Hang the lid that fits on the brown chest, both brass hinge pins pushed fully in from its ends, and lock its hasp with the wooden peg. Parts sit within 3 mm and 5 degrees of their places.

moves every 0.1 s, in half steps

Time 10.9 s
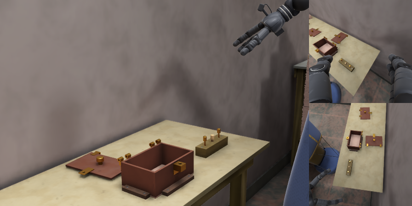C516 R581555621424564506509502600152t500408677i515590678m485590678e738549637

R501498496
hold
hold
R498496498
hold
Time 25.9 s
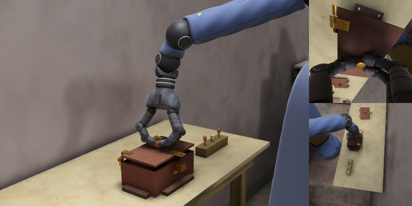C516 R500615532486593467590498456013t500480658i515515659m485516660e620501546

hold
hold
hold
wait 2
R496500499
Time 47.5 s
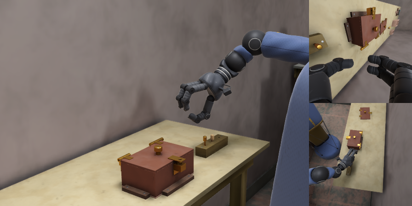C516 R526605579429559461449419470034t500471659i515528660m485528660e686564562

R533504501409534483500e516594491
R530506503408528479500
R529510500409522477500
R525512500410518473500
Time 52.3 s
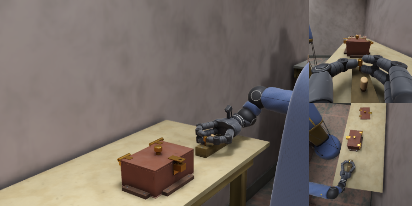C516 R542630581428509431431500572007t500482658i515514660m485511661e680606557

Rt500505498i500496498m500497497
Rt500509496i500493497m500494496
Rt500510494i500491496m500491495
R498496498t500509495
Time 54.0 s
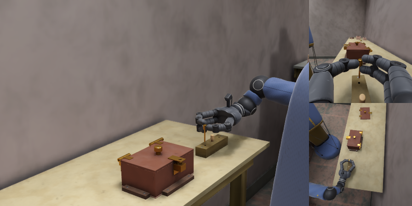C516 R541617581428510431431500572002t500485658i515512660m485509659e682604557

R456428457521508490500e512490501
R433428433535512483500e510482502
R416436417546516480500i500492496m500496499e493466513
R406454411550516477500t500508495i500491495m500495498e473452518
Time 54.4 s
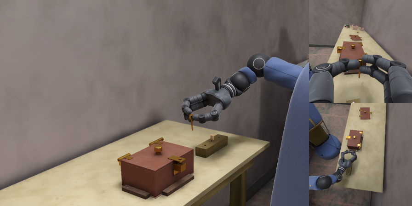C516 R526605567426536443436489576002t500485658i515512660m485509660e682600558

R402470408549514474500t500509495e450440523
R400480407547512476500i500490494m500494497e426430526
R402488408545510475500t500510494m500493497
R402494408545510475500
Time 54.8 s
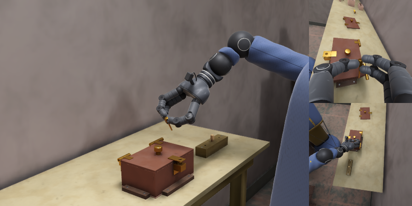C516 R505602549431565466439475575002t500486658i515512659m485508660e667585563

R401500405543508475500
R402506408541506474500
R409510413539506474500
R416514421536506476500e349396478
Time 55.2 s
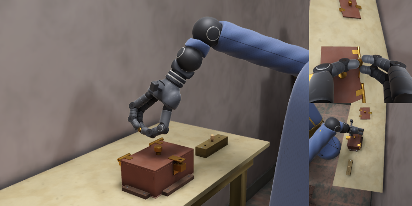C516 R487604533442581487437466570002t500486658i515512659m485508660e636566564

R424516429534504475500e350402466
R432520437533504475500
R436520440533504475500
R439528443530504476500e360418431
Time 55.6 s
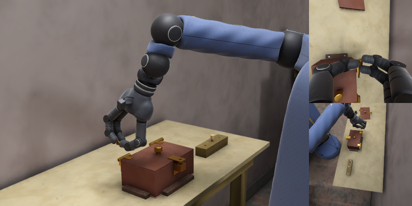C516 R470610519460591512432462562002t500486658i515512659m485508660e604547555

R443534446528502476500e373396419
R446542451526502477500e376386404
R452546458523502481500e391398401
R471552475515502487500e427428424
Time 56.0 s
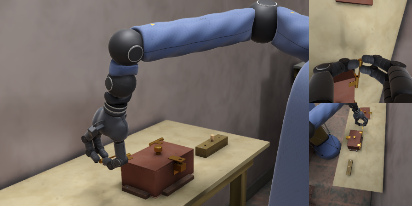C516 R459619510475592529427462556002t500486658i515512659m485508660e577524535

R488548491e463454455
R500526500e489480483
hold
Rt500510495i500489494m500495498
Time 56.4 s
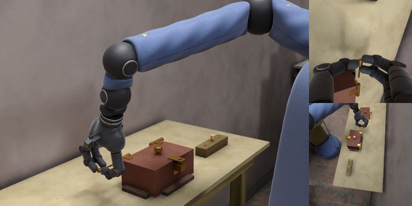C516 R459625510476592530426462556002t500486658i515512659m485508660e573518529

R503496497500500500500t500507497i500492496m500497499
R501498496
Rt500507496
hold
hold
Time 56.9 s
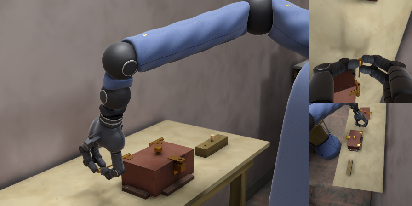C516 R459625510476592530426463556002t500485658i515512660m485509660e572518529

hold
hold
R504498499
R504498501
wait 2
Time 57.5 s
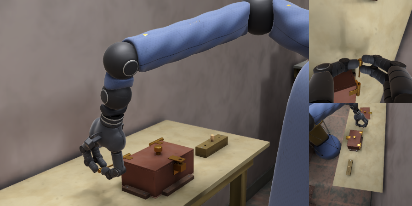C516 R459625510476592530426463556002t500485658i515512660m485509660e573518529

R506492501502500498500
R511488505505502497500
R513486505505502497500
R513488507505502497500
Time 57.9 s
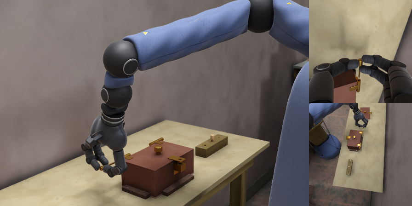C516 R461623511478592532426462556002t500485658i515512660m485509660e573516528

R510494509
R506502508502500498500
R505504507
R505502505
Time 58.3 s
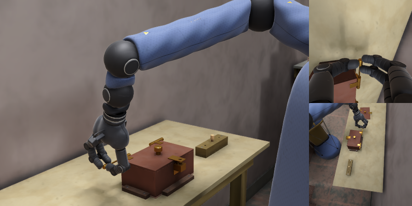C516 R462623513479592534426462556002t500485658i515512660m485509660e573515528

R505500503
R505496503
R505494503
R505496503
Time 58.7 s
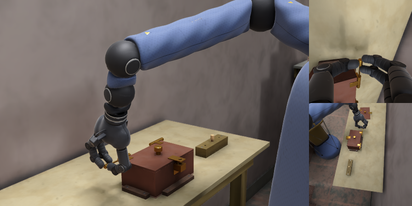C516 R463623514479592534426462556002t500485658i515512660m485509660e574515529

R505496503
hold
hold
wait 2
R507498506
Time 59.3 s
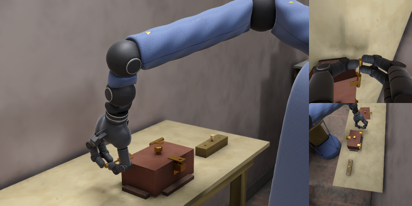C516 R464623515479592534426462556002t500485658i515512660m485509661e575515529

R513498513t500509495i500491495m500496498
R516498518t500510494i500490494m500495497
R516496518t500511494i500489494m500494497
R512496511t500510494
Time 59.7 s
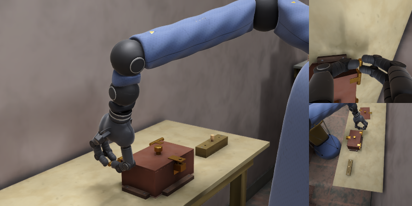C516 R466623518479592534426462556002t500486658i515512660m485509661e578515532

Rt500511494i500488494m500493497
hold
hold
R502498498
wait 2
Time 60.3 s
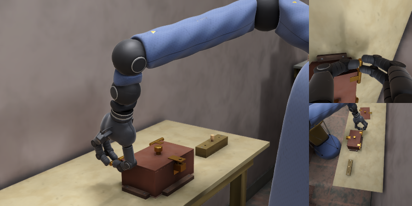C516 R467623519479592534426462556002t500486658i515512660m485509661e578515532

R500498498t500505497i500494497m500496498
Rt500500499i500499500m500499500
R501498496t500498500i500501500m500502500
Rt500498500i500503500m500503500
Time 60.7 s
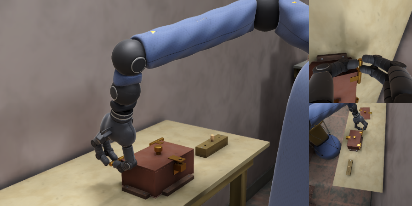C516 R467623519479592534426462556005t500484659i515513661m485510661e578515532

Rt500497500i500504499m500505500
R499496496t500492501i500508499m500511500
R489496483t500493500i500508500m500512500
R479498468m500508499e475500482
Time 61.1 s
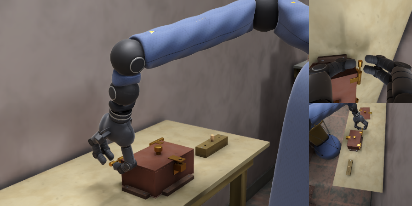C516 R465623517479592534426462556021t500477659i515521660m485521661e577516531

R474500461498500500500e472502479
R480500461495498503500e482508490
R501506469490496510500
R521510478482492514500
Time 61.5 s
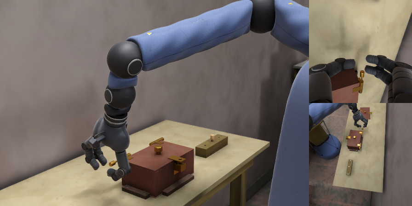C516 R462625509475592529426462556024t500476659i515523660m485522660e575517530

R530508497485494511500
R526502510492496506500
R519498515
R516498518
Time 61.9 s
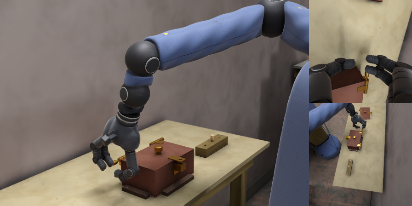C516 R467626511470592523426462556024t500476659i515523660m485523660e584520538

R516498520
R518498521
R513498513
R507498506
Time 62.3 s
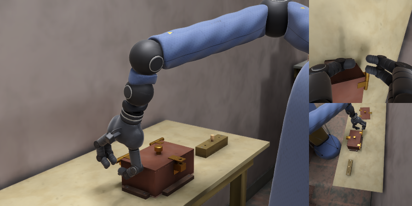C516 R469625513470593523426462556025t500476659i515523660m485524660e588521540

hold
hold
Rm500498500
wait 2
Rm500497499
hold
R500498498
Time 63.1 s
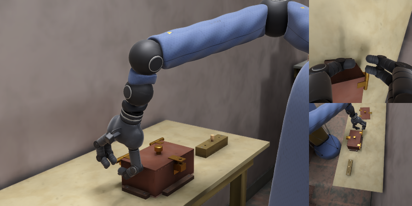C516 R469625513470593523426462555024t500476659i515523660m485523660e588521540

R495490493
R501460494498502502500e511480498
R512428503495500505500e537460507
R530422523491496512500m500501500e585462532
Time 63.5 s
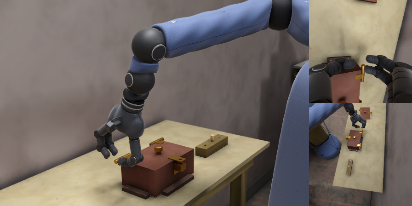C516 R470616514468592521427462556023t500476659i515523660m485521660e590516540

R546434541485494519500e626492560
R555450554481492522500e649526573
R557464554480492524500e653554574
R557474554480492526500e655568566
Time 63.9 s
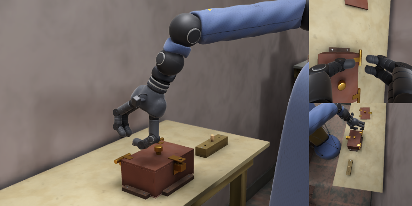C516 R480607523454588509430458558024t500476659i515523660m485522660e618518553

R557478556480490526500e653574556
R560484559480490524500e653586547
R566488562478490524500e656590536
R570494569478490526500e657596524
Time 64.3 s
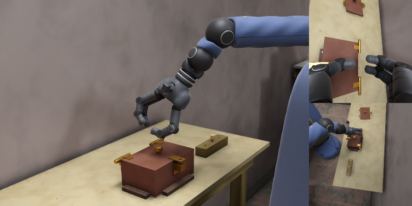C516 R495603537437577491435453560024t500476659i515523660m485522660e651533562

R575498575477490528500e653604513
R577500577475488527500e649600501
R579508578475488527500e634596490
R578510580477488528500e621594485
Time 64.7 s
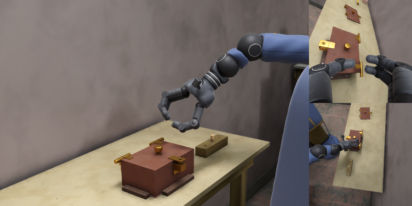C516 R509603551426563476439452563024t500476659i515523660m485522660e681553563

R578510580477488528500e603592481
R579518578475488527500e587586477
R577524577473488527500e569584477
R575524575473488527500e555578476
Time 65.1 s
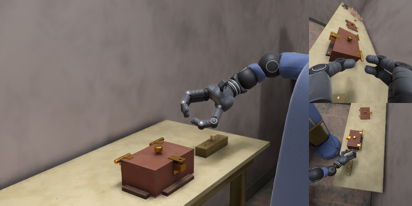C516 R529606570418539459444451566024t500476659i515523660m485522660e701570558

R570528571475488527500e535578481
R565530566475486527500e519576482
R561536563475486527500e503572488
R561544563476488525500e494570490
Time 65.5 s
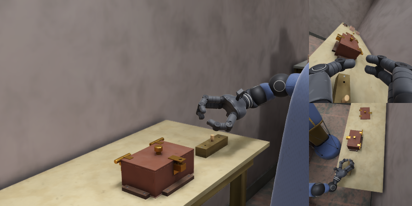C516 R542611582417517447447452569024t500476659i515523660m485522660e706584554

R552548551481490518500e487556493
R534546532490494510500e484536498
R513530513e487516501
hold
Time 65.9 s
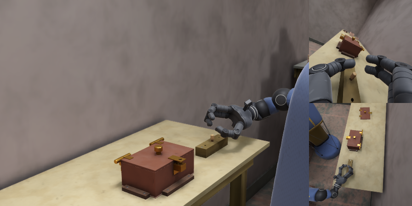C516 R551621591418504443448453571024t500476659i515523660m485522660e705592553

R497498497500500500500
hold
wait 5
R497498497
R495498497
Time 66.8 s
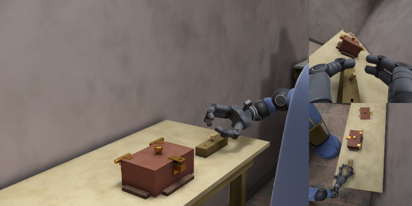C516 R550620591418504443448453571024t500476659i515523660m485522660e705592553

hold
hold
R498512498
R497528497
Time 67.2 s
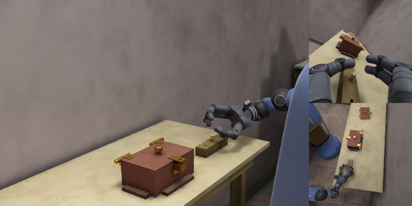C516 R550621591418504443448453571024t500476659i515523660m485522660e704593554

R497532497
R497528497
R498524498
R498520498500500498500
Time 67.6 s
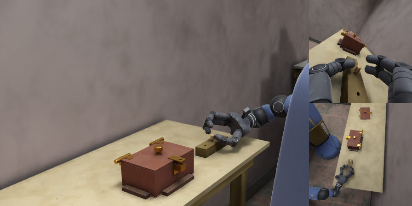C516 R549628591418504443448453571024t500476659i515523660m485522660e703595553

R498510498
hold
hold
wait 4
Rt500505500i500495500m500495500
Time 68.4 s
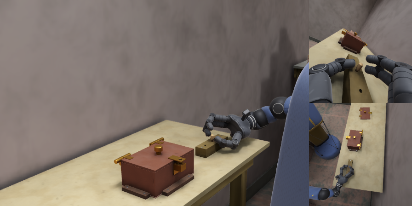C516 R549630591418505443447453571024t500476659i515523660m485522660e702595554

hold
Rt500505500i500495500
Rt500503500i500495500m500495500
Rt500503500i500495500m500495500
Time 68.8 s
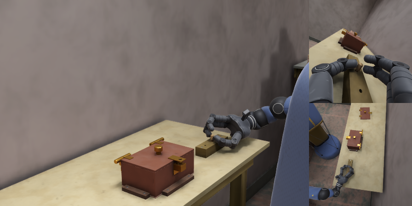C516 R549630591418505443447453571013t500481659i515517660m485517660e702595554

Rt500503500i500495500
Rt500504500i500495500m500495500
Rt500504500i500495500
Rt500499499i500495500m500501500
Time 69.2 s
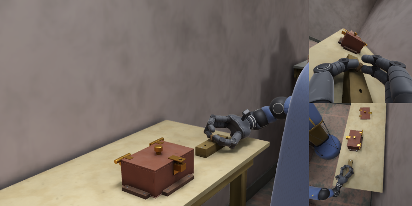C516 R549630591418505443447453571005t500484659i515512660m485513660e702595554

Rt500501498i500499499m500498499
Rt500504497i500499498m500496497
Rt500507497i500497497m500494497
R498496498t500507497m500493497
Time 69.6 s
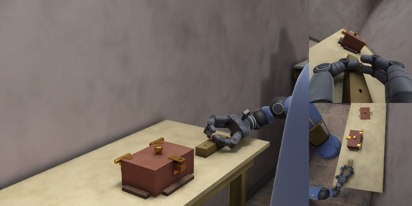C516 R549630591418505443447453571002t500486658i515508658m485513660e702595554

R498490498i500497499
R498478498m500492496
R499464496i500498500m500491496
R499456496
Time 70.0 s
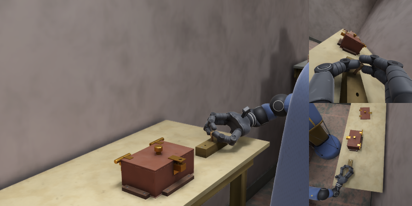C516 R549626590418505443447453571000t500488657i515505657m485513661e703594554

R500452498t500505498m500490495
R500462498
R498482498
R498494498
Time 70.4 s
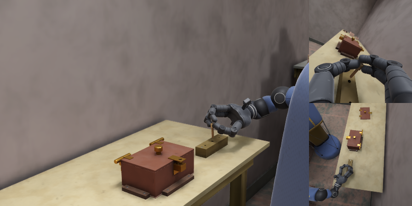C516 R549619590418505443447453571000t500488657i515504657m485513661e704592554

hold
hold
R498498498
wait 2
R495478487
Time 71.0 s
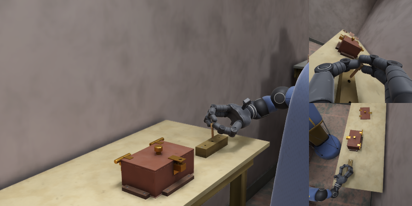C516 R549619590418505443447453571000t500488657i515504657m485513661e704592554

R488458471500498500500e506490499
R476448445502496502500e506492499
R463448420503494503500
R456456406503494503500t500504499i500499500m500489494
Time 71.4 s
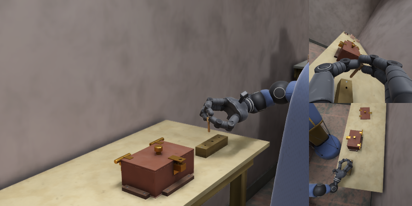C516 R544610580420505441446452569000t500488657i515504657m485513661e706591553

R457464402503494505500
R455470399503494505500
R456474398503494503500e490516500
R456478398503494503500e487512501
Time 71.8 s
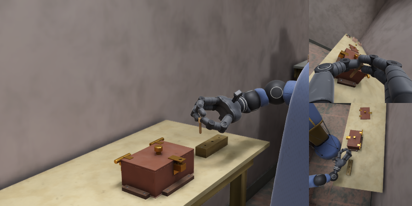C516 R534603556422504437444449565000t500487658i515503657m485512661e704594553

R456482398503494505500e483516502
R456486398501494504500e477522503
R454490397502494502500e472522504
R454494397503494503500e468522505
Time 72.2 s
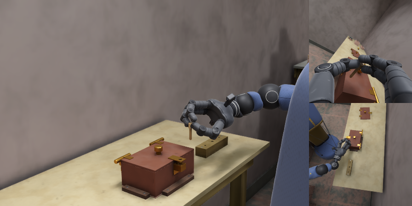C516 R524601534425504434443446562000t500487658i515503657m485512661e699598554

R457500402503494505500e466522505
R465508420
R476516445502498502500
R490512473
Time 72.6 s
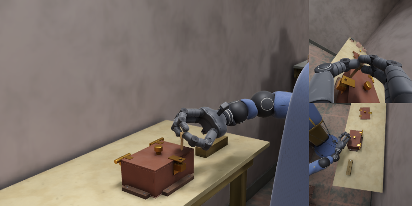C516 R517603520427503432442444559000t500487658i515503657m485512661e693602555

hold
R498498498
hold
hold
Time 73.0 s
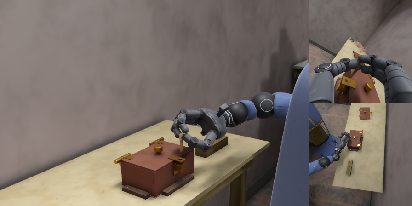C516 R517603519427503432443444559000t500487658i515503657m485512661e693603555

hold
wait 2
R499504496
R499510496500500498500
R499514496
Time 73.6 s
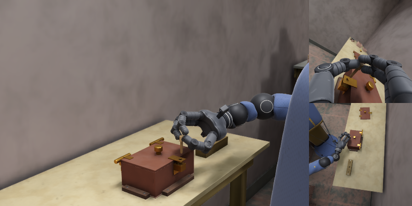C516 R517605519427503432442444559000t500487658i515503657m485512661e693603554

R499512496
R499508496
Rm500489493
hold
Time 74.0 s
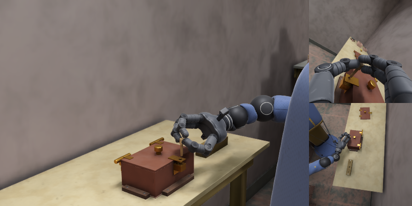C516 R517607519427503432442444559000t500487658i515503657m485512660e693604554

hold
hold
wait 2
R497506497
R494512499
